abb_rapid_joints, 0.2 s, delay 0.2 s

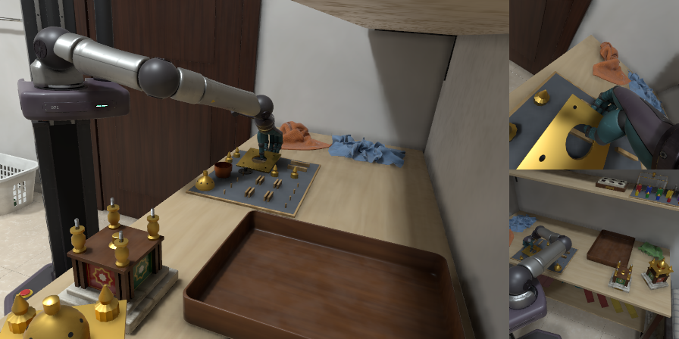R joints -34 96 76 61 -56 42 -50, 234 626 40, -5 6 -100, -60 80 8, 28, tips 16 25 124, 21 68 125, 4 68 125, -12 69 121, -28 66 110. Torso joints 735. Camera 1263 -113 472, -77 52 -37, 53 84 8
MoveAbsJ [-33.5,96.2,75.7,60.5,-56.4,42.1,-50.1], vmax, fine, tool0;
g_MoveTo 28.4;
Set_thumb [16.2,24.7,124.1];
Set_index [20.6,68.2,125.0];
Set_middle [4.2,68.0,125.0];
Set_ring [-12.3,69.0,121.2];
Set_little [-27.7,65.7,109.5];
Set_torso [734.6];

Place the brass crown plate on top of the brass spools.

MoveAbsJ [-35.4,96.8,76.9,59.0,-57.5,42.5,-50.0], vmax, fine, tool0;
g_MoveTo 13.5;
Set_thumb [16.2,43.8,119.1];
Set_index [20.4,58.6,122.9];
Set_middle [3.9,62.8,123.2];
Set_ring [-12.2,66.6,120.6];
Set_little [-27.6,65.6,109.5];
